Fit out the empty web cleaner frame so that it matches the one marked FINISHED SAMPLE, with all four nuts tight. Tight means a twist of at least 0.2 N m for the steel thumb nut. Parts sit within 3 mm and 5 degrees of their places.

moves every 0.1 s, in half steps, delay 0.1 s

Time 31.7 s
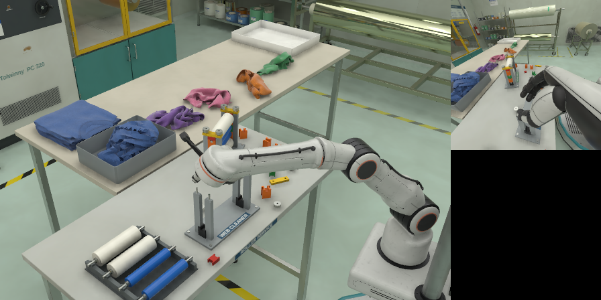C533 R485712543454578542566498575033t521539677i534594678m509594678r486557594l470555585e591685520

B530531500
B536539500
B539542501
B539541501
B535537500
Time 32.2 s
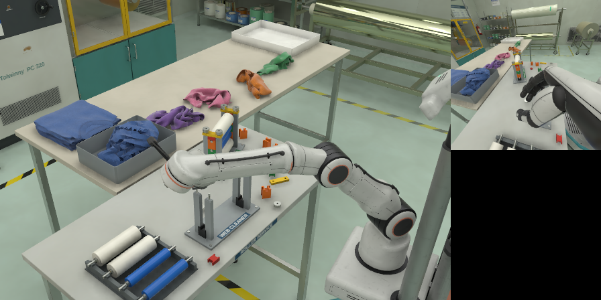C533 R461712536454578542566498575033t521539677i534594678m509594678r486557594l470555585e568685513

B528530500
B519520500
hold
hold
hold
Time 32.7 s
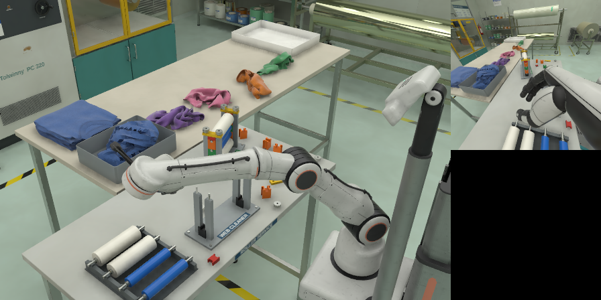C533 R443712531455578543566498575033t521539677i534594678m509594678r486557594l470555585e550684509

hold
hold
R497506503497490497500
R491514504493476494500t500497500i500502500m500502500
R483528504488460489500t500492500i500508500m500508500
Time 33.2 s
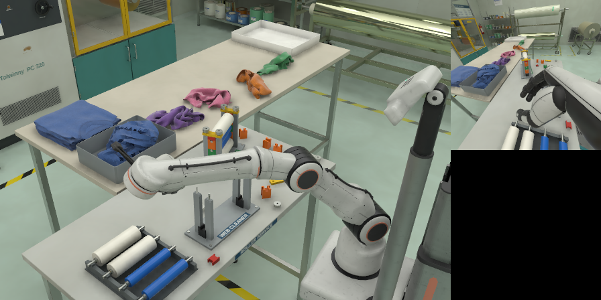C533 R443713531454579541564498577033t521539677i534594678m509594678r486557594l470555585e551684509

R475538502485448486500t500489500i500511500m500511500
R470544503484442481500
R467546502485440480500
R463548501487438478500
R463548501489438477500
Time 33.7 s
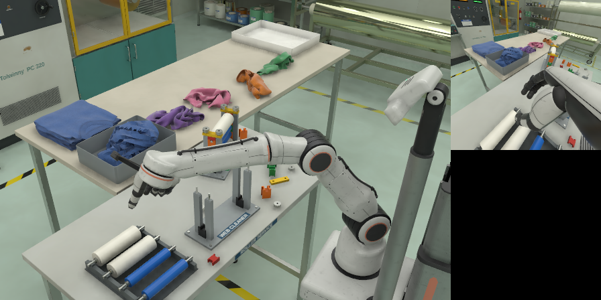C533 R435725531456589510524501597055t521528677i534605678m509605678r486557594l470555585e560675516

R461548500491438477500
R461548498495438478500
R459550498500438477500
R459550498502440476500
R460550496504442476500
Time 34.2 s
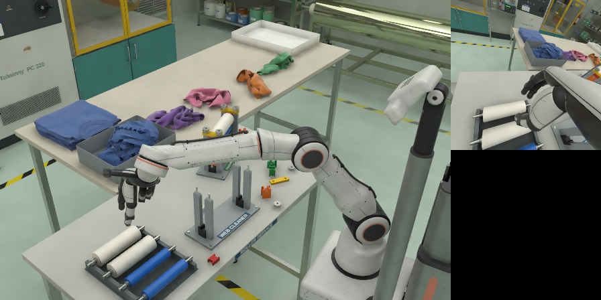C533 R425739529481597486468507594056t521528677i534605678m509605678r486557594l470555585e555678521

R460546494505444481500
R465540493506450483500
R472534495505460487500
R481524495504472491500
R490514498503482497500
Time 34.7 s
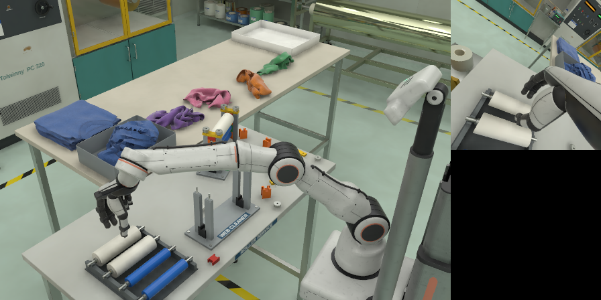C533 R416751527508599489430513570056t521528677i534605678m509605678r486557594l470555585e541691523

R496504499
R502498500500498502500
hold
R502498500
R500500500
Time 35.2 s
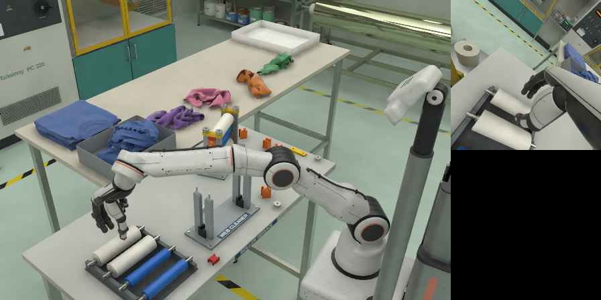C533 R415754527510599491425514564056t521528677i534605678m509605678r486557594l470555585e540694523

R499514496
R496528491498500500500
R500542492
R503546495t500505500i500497500m500496500
R507538496500500502500t500507500i500495500m500494500
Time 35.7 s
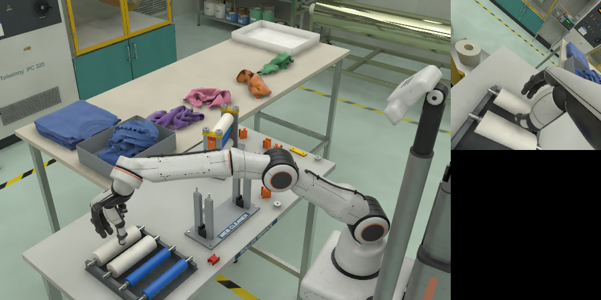C533 R414759525511599490425515564056t521528677i534605678m509605678r486557594l470555585e538695523

R507526498
R504512499t500501500i500495500m500494500
Ri500495500m500499500
Rt500506499i500499500m500497499
Rt501517496i499495498m500493497r500501497l500501497
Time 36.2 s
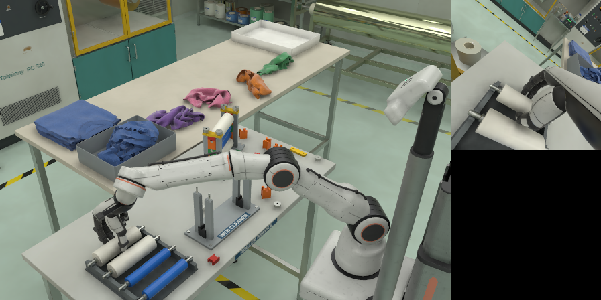C533 R414766525510599490425514564047t521531677i534599678m509600679r486557594l470555585e539694522

Rt502527493i499491497m500488495r500500496l501500496
Rt503529492i499488497m499487495r500500496l501501496
Rr500500496l501501496
Rr500500496
R502496500r500500496l500501497
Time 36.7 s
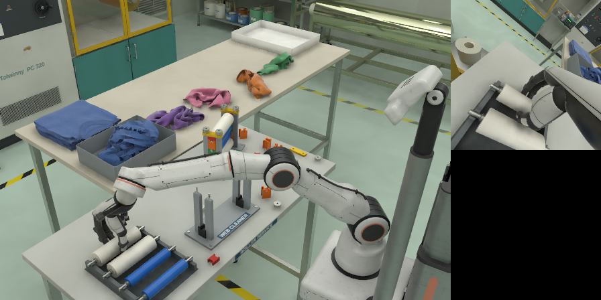C533 R415766525510599490425514564043t521534676i534599677m509599678r486557588l470557579e539694522

R504478501r499501496l500501497
R508452502
R526422511501500502500m500486496r500501496l500501497
R552404522
R576404534501500502500t502527493r500501497l500501497
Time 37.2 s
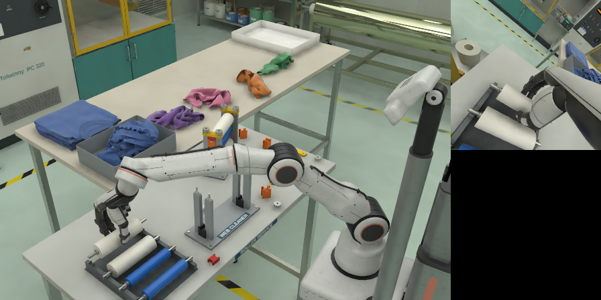C533 R418756526510599491425513564043t522535676i534599678m509600678r486558583l469558575e542690523

R589414539503500503500
R595422541503500503500r499502498
R597420541
R597420541502500500500
R595422541504500501500r500502499
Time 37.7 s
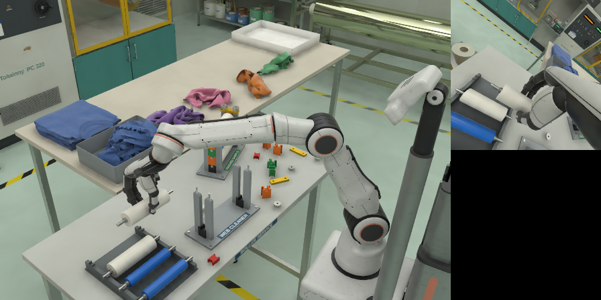C533 R442734537505600492424509564043t522535676i534599678m509600678r486560580l469559572e567669527

R595422539504500501500
R599422542504500501500
R602434545
R606448546504500501500
R611464549504500501500
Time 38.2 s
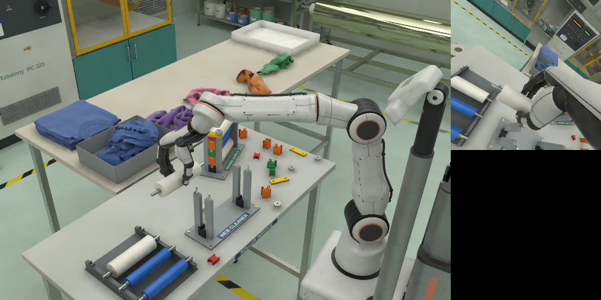C533 R467716548502600495424505565043t522535676i534599678m509600678r486561579l469559572e595660530

R615480550504500501500
R612508547504500501500
R603532543
R573552531502500499500
R543560519
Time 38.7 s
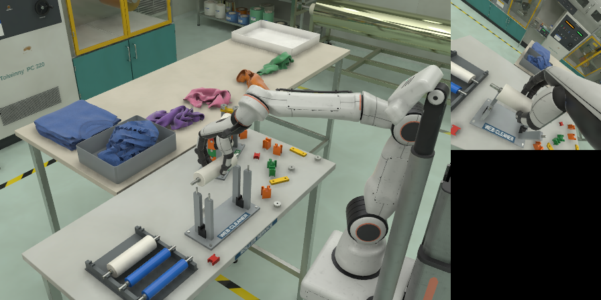C533 R496718560498600498424500565043t522534676i534599678m509599678r486561579l469559572e624659527

R518552509
R507532504502500499500
R501514502
hold
hold
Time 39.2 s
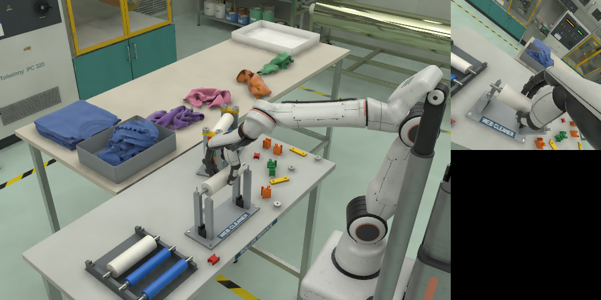C533 R499729562499600499424500564043t522534676i534599678m509600678r486561579l469559572e629660526

hold
R503498497
R503508497500498500500
R503540497
R502574500
R502592500
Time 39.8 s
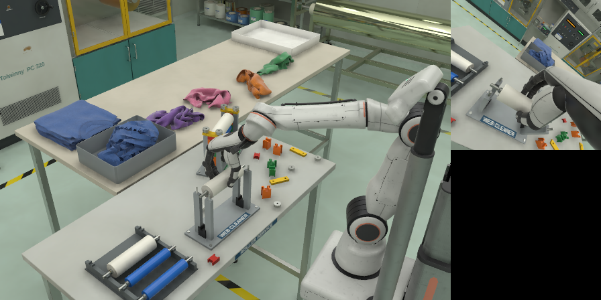C533 R499732561499600499423500564043t522535676i534599678m509600678r486561579l469559572e629660526

R502594500
R502584500
R502572500
R502554500
R502536500
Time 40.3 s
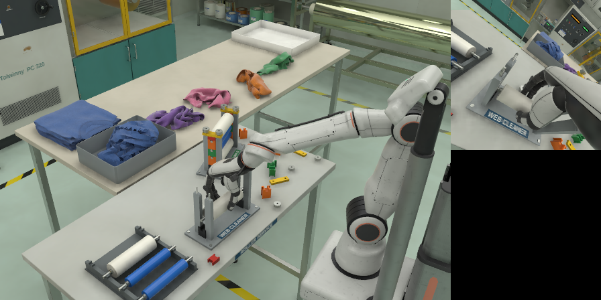C533 R499757562500600499423500564043t522535676i534599678m509600678r486561579l469559572e624659527

R502520500
R502514500
R502510500
R502510500
hold
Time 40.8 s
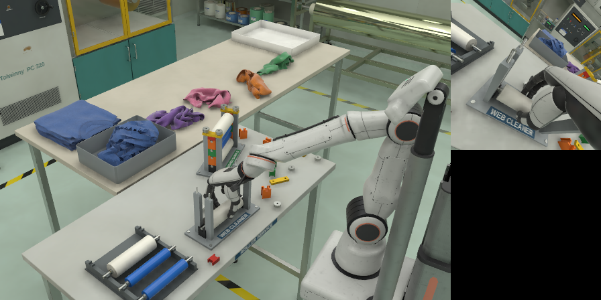C533 R499764561499600499423500564043t522535676i534599678m509599678r486561579l469559572e621659527

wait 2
R500498500t501514498i499494499m500493498
Rt500499500i500499500m500499500
Ri500501500m500501500
Rt500499500i500502500m500502500
R502500500t500499500i500503500m500502500
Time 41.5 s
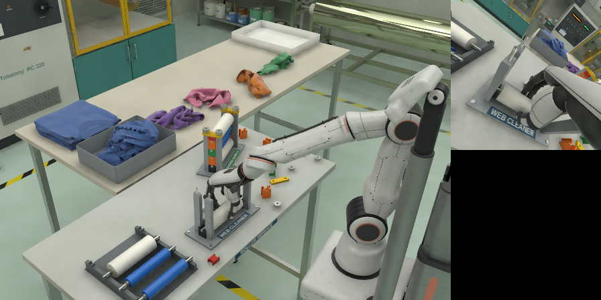C533 R499765562499600499423500564047t522532677i534600678m509600678r486561579l469559572e621659528

Rt500498500i500503500m500503500
Rt500495500i500505500m500505500r500498505l501498504
Ri500503500l500498504
Rr500497510l501498508
Rl501498506
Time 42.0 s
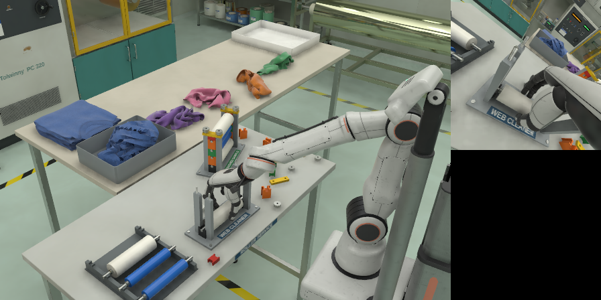C533 R499765561499600499423500564057t521528677i534606678m509606678r486559583l469557575e621659528

Rr500500505l500500504
Rr500500503l500500502
Rr500500503l500500503
hold
Rr500499502
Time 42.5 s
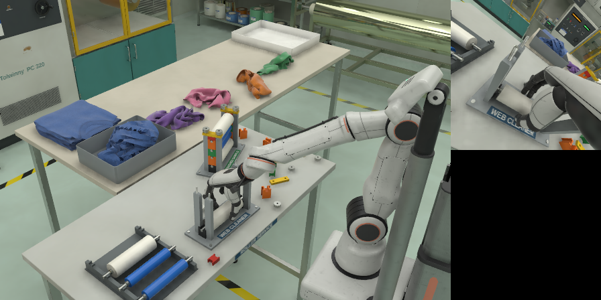C533 R499765561499600499423500564058t521527677i534606678m509607678r486558592l469556583e621659528

R502486500t500506500i500495500m500493499l501500501
R502462500t500511500i500489500m500489499
R501428502t500507499i499497500m499496499r500500499l501500500
R501398502t500501500i500499500m500499500r499500500
R500378500t500503500i500497500m500497500
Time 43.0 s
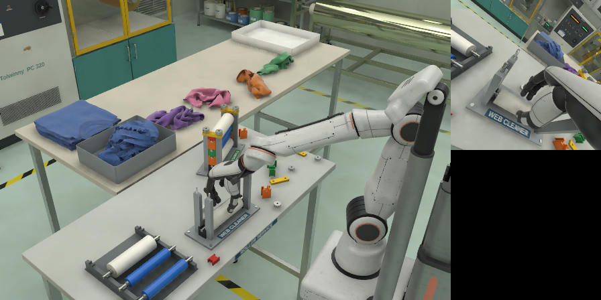C533 R499754562499600499423499564042t522535676i534599678m509599677r486557593l470556584e624659527

R500370500t500507499i500494499m500495499r500500499l500500499
R507376514t500501500i500499500m500499500r500501500l500500501
R517390537496498501500t500502500i500499500m500499500l500500501
R531418566493498504500t501509498i499496499m500496499r500501498l500500498
R541452591490498508500t500501500i500499500m500499500r500500501l501500500
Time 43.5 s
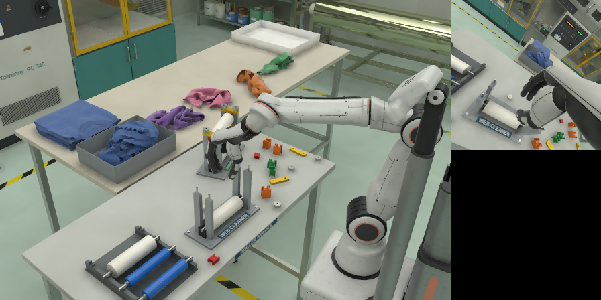C533 R501723566497600498423499563036t522538676i534596678m509596677r486557593l470556585e631661525

R545478605488500507500t499497501
R548496609487500509500m500502501
R547510605489500510500
R548524609489498510500
R551538614489498510500
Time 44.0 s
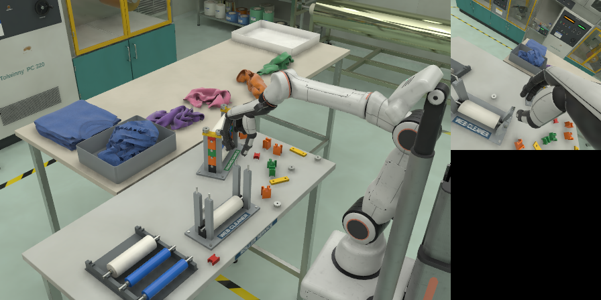C533 R513720593489598486422500562036t521538677i534595678m509595678r486557594l470556585e626661516

R553546617489500510500
R553546615489500510500
R553546617487500509500
R551546616487500509500
R551546614490498508500
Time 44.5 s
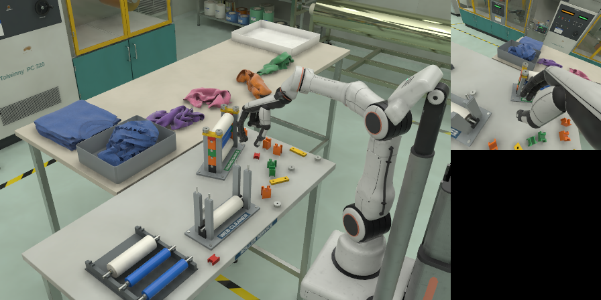C533 R526731625480594473420500561036t521538677i534595678m509596678r486557594l470556585e610658530

R551546614490498508500
R552546612487500509500
R551548614487500509500
R550546612487500509500
R548544609487500509500
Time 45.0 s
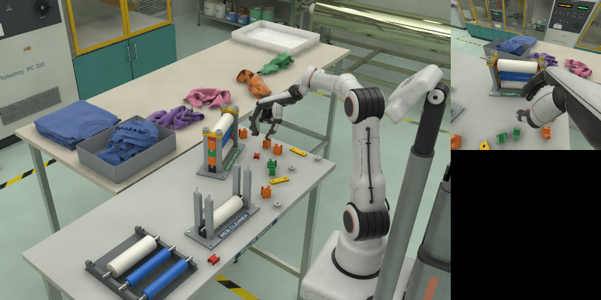C533 R539743656473588462419500559036t521538677i534595678m509596678r486557594l470556585e604665562

R546542603489500510500
R543540598489500510500
R539538589492500508500
R533538579492500506500
R524534560495500505500
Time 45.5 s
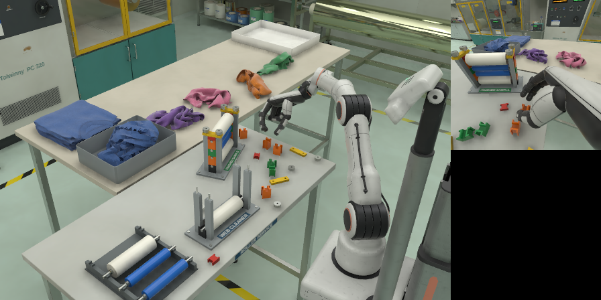C533 R551754682466581452418500558036t521538677i534595678m509596678r486557594l470556585e606686594

R515526537497500503500
R508514518
R503504505500502500500
hold
hold
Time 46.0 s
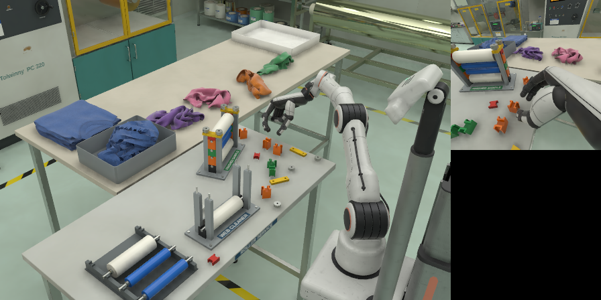C533 R554759690464579449418500558036t521538677i534595678m509596678r486557594l470556585e608700605

hold
hold
R497496495
hold
hold
hold
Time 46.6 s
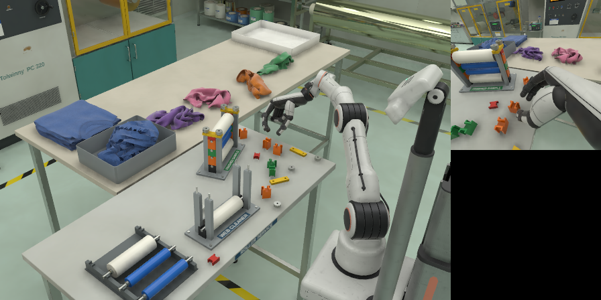C533 R553759690464579450418500558036t521538677i534595678m509596678r486557594l470556585e608699604

R489506485502500500500
R478516474
R473526468502500500500
R479534470t500505499i500498500m500498500
R486530476502500500500t500507499i500496500m500496500
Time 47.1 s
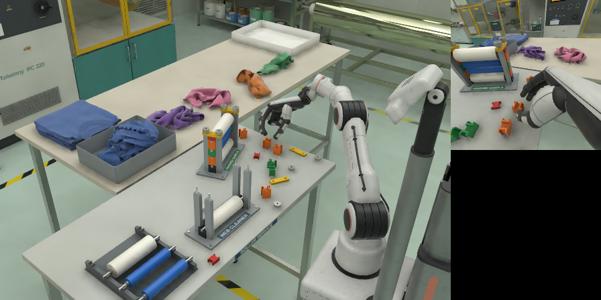C533 R549763686464579450418499558036t521538677i534595678m509596678r486557594l470556585e606695601

R490522483t500506500m500496500
R494510490i500496500m500496500
Rt500502500i500496500m500496500
R501498496t500504500i500496500m500496500
R501498496t500504500i500496500m500496500
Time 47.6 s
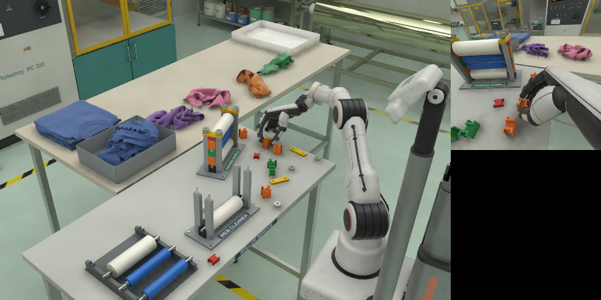C533 R547768682464579451418499558024t521544677i534590678m509590678r486557594l470556585e605692599

Rt500499500i500496500m500495500
Rt500504498i499498499m500498499r500500499
Rt501515495i499495498m499495497r500500496l500500497
Rt502525492i498492497m499492496l500500496
R500492498t503524492i498490497m499490496r500500496l501500496
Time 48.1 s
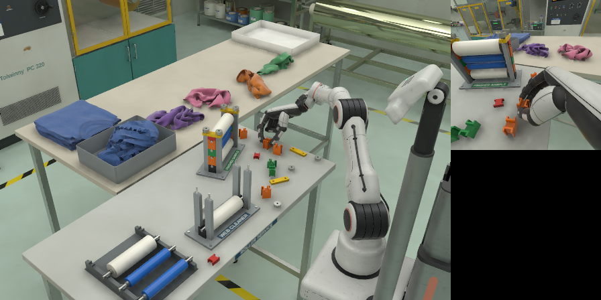C533 R547768682464579451418499558019t521546676i533587678m509587677r486557593l470556584e605692599

R500472498r500500496l501501496
R500446498t502522493i499489497r500500496
R500420498r500501496l501501497
R500412498i499488496r500501496l500501497
R501430496
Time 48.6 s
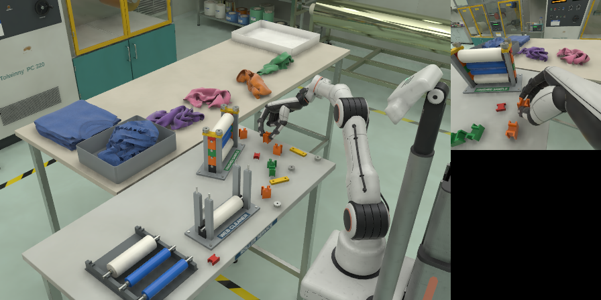C533 R547758682464579451419499558017t521548676i534587678m508587677r486557586l470557578e605690597

R499454496m500489495r500501496l500501497
R499478498
Rr499501497l500501497
hold
Rr499502498
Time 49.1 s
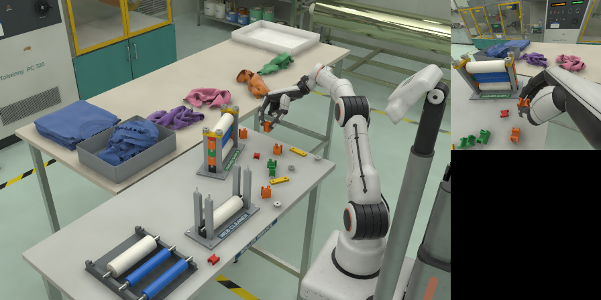C533 R547748682464579451418499558017t521548676i534586678m509587677r486558581l470559574e605688596

B499500500
B491497500
B476493500
B462490500
R507494496 B453488501
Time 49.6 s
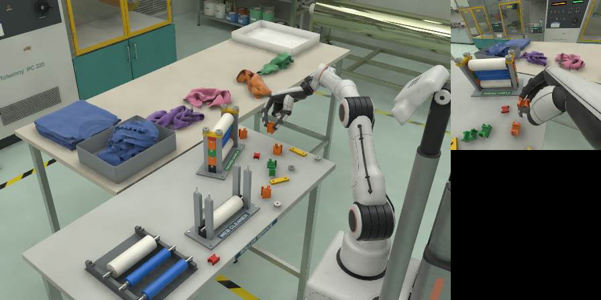C533 R553748680464579451418499557017t521548676i534586678m509587677r486560580l469559572e610688595

B453488501
B459489500
B473493500
B489497500
hold
